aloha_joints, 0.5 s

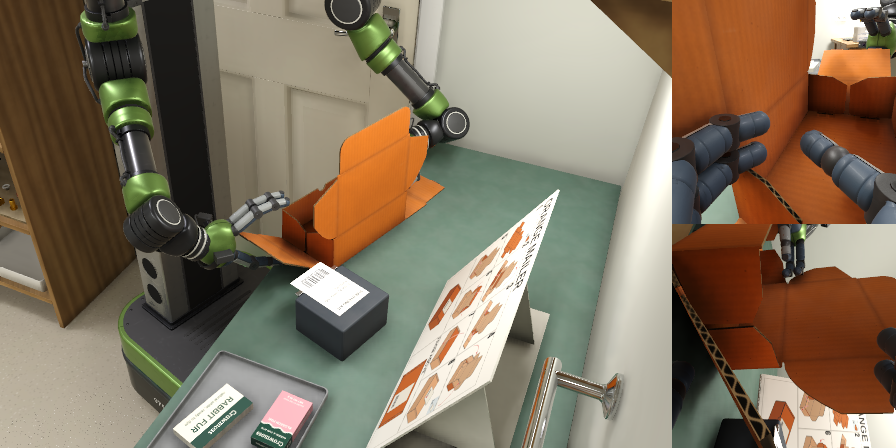R joints 28 -11 82 45 -81 -110, 403 -152 94, 35 93 -9, 1 9 100, 121, tips 0 -70 146, 12 68 147, -12 68 147. L joints 22 16 33 55 -113 -57, 441 131 83, 37 -93 -5, -92 -35 -16, 21, tips 0 20 146, 12 -18 146, -12 -18 147. Torso joints 745. Base. Camera 1133 -834 908, -51 59 -62, 75 67 2
[0.392, 0.282, 0.572, 0.954, -1.979, -0.987, 0.16, 0.000, 0.020, 0.146, 0.012, -0.018, 0.146, -0.012, -0.018, 0.147, 0.491, -0.185, 1.423, 0.787, -1.410, -1.919, 0.96, 0.000, -0.070, 0.146, 0.012, 0.068, 0.147, -0.012, 0.068, 0.147, 0.745, 0.000, 0.000, 0.000]

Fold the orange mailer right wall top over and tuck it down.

[0.391, 0.310, 0.498, 0.941, -1.954, -1.027, 0.17, 0.000, 0.020, 0.145, 0.012, -0.018, 0.146, -0.012, -0.019, 0.147, 0.482, -0.183, 1.413, 0.896, -1.466, -1.899, 0.91, 0.000, -0.063, 0.147, 0.012, 0.063, 0.148, -0.012, 0.063, 0.148, 0.744, 0.000, 0.000, -0.001]
